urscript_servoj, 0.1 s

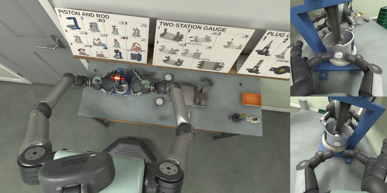R joints 35 21 -39 55 -62 16 76, 578 -5 57, 11 91 -39, 95 2 30, 22, tips 0 -21 129, 23 102 129, 0 19 131, -23 102 129. L joints 43 32 -66 48 -48 50 85, 575 106 49, 11 -96 -26, -97 -4 -25, 28, tips 0 24 129, 23 -90 138, 0 -22 131, -23 -89 140. Torso joints 849. Base. Camera 165 -145 1307, 27 3 -96, 12 -99 0
servoj([0.6065, 0.3620, -0.6825, 0.9664, -1.0877, 0.2728, 1.3190]) # right
rq_move(211) # right
set_thumb([0.000, -0.021, 0.129]) # right
set_index([0.023, 0.102, 0.129]) # right
set_middle([0.000, 0.019, 0.131]) # right
set_ring([-0.023, 0.102, 0.129]) # right
servoj([0.7520, 0.5552, -1.1496, 0.8349, -0.8384, 0.8706, 1.4831]) # left
rq_move(199) # left
set_thumb([0.000, 0.024, 0.129]) # left
set_index([0.023, -0.090, 0.138]) # left
set_middle([0.000, -0.022, 0.131]) # left
set_ring([-0.023, -0.089, 0.140]) # left
set_torso([0.849])
set_base([0.000, 0.000, 0.0000])

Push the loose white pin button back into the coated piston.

servoj([0.6262, 0.3428, -0.6963, 0.9260, -1.0837, 0.2807, 1.3071]) # right
rq_move(210) # right
set_middle([0.000, 0.018, 0.130]) # right
servoj([0.7587, 0.5575, -1.1583, 0.8243, -0.8417, 0.8839, 1.4784]) # left
rq_move(230) # left
set_thumb([0.000, 0.015, 0.126]) # left
set_index([0.023, -0.095, 0.135]) # left
set_middle([0.000, -0.011, 0.126]) # left
set_ring([-0.023, -0.095, 0.135]) # left
set_base([0.000, 0.000, -0.0001])
